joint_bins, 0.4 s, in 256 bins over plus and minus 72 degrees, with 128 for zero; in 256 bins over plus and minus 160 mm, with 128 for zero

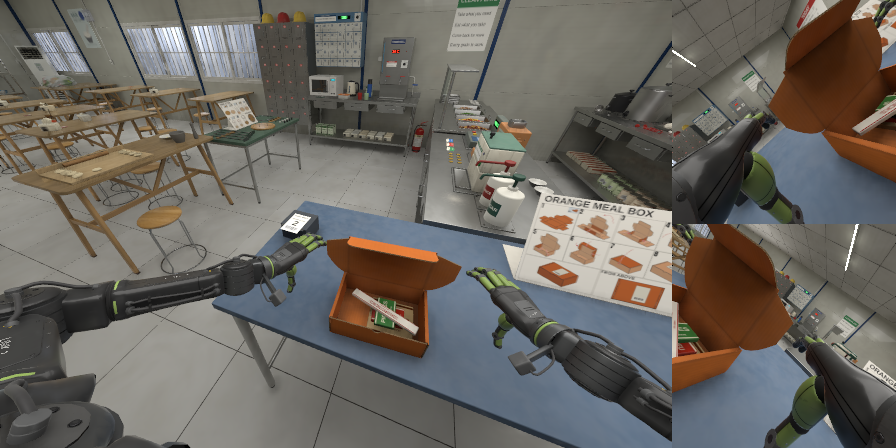R joints 41 68 -64 113 12 -20 59, 517 -229 119, 44 21 -87, 78 38 49, 96, tips 15 -36 106, 21 129 107, 4 131 108, -13 130 105, -30 124 85. L joints 44 69 -69 114 3 -21 70, 514 233 120, 46 -21 -86, -79 35 -51, 96, tips 15 36 106, 21 -130 107, 4 -131 108, -13 -131 104, -30 -124 84. Torso joints 445. Base. Camera 105 25 628, 76 23 -61, 29 -96 0

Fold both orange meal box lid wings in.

128 128 128 128 128 128 128 255 128 128 128 128 128 128 128 128 128 128 128 128 128 128 128 128 128 128 128 128 129 128 255 128 128 128 128 128 128 128 128 128 128 128 128 128 128 128 128 128 128 128
